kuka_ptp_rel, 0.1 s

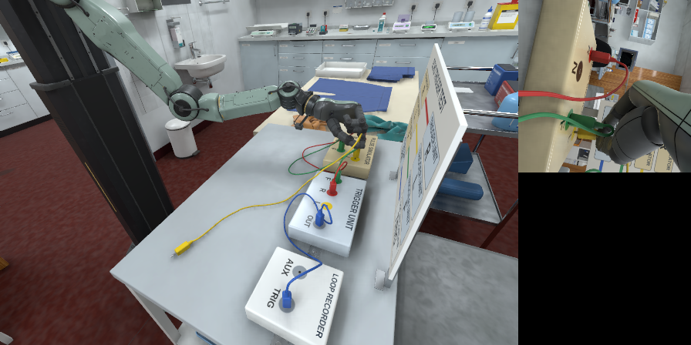R joints -25 29 69 -59 -40 -6, 830 166 90, 61 -67 -41, 78 61 16, 0, tips 18 50 147, 24 65 149, 8 54 76, -14 50 68. Torso joints 660. Base. Camera 883 -455 433, -42 69 -59, 88 47 -8

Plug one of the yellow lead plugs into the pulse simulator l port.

PTP_REL {A1 0.01, A2 0.03, A3 -0.75, A4 -0.71, A5 0.35, A6 0.94}
SET_ring({ring_x 0.0, ring_y 1.2, ring_z -1.2})
